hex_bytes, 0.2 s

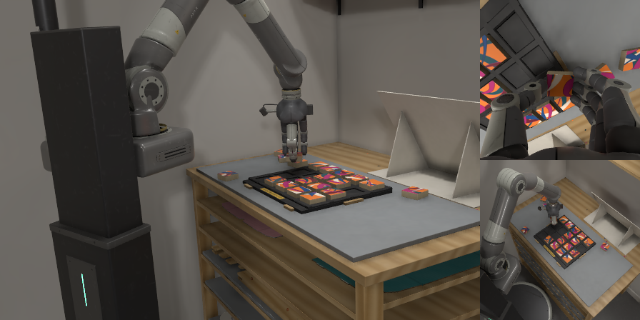R 149 392 1641, 1 100 6, 17 -6 98, 46, tips 0 -35 176, 30 32 178, 0 34 178, -30 33 178. Base. Camera 482, -2 24 97, 100 6 0

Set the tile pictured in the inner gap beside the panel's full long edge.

7086F27EB7E17B5BE0CB8800800800800800800800800800800800800800800800
